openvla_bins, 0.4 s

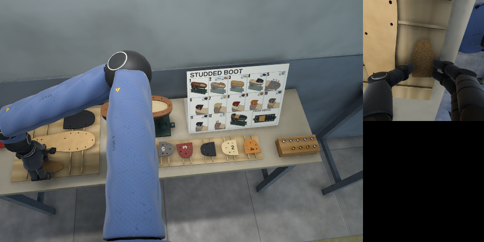R -564 188 1109, -11 47 88, 16 88 -45, 43, tips 0 -34 176, 15 32 178, -15 32 178. Base. Camera 1898, 2 -46 -89

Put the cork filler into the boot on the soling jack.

128 128 128 128 128 128 58 128 132 128 128 124 128 128 127 128 128 128 128
